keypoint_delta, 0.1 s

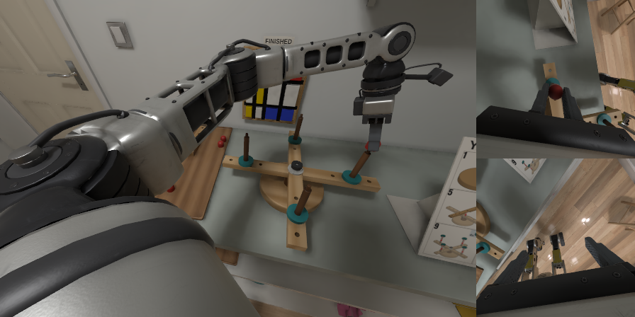R 361 201 -8, 0 100 0, 65 0 -76, 110. L 336 244 338, 28 94 -20, -58 0 -81, 27. Base. Head 49 41. Camera 470, 0 66 75, 100 0 0

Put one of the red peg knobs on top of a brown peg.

L500508501515500521484500478 B500500500
